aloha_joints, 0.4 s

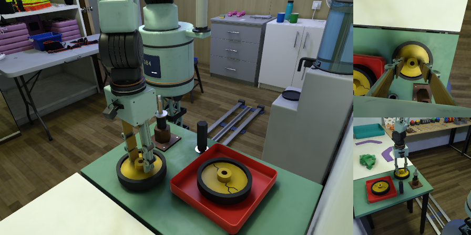R joints -35 53 110 0 18 -140, 626 417 64, -1 0 -100, -9 -100 0, 60. Torso joints 256. Camera 979 869 553, -65 -55 -53, -62 78 -5
[-0.610, 0.928, 1.913, 0.001, 0.308, -2.446, 0.34, 0.256]

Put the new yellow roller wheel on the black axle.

[-0.610, 0.934, 1.916, 0.001, 0.293, -2.446, 0.34, 0.256]
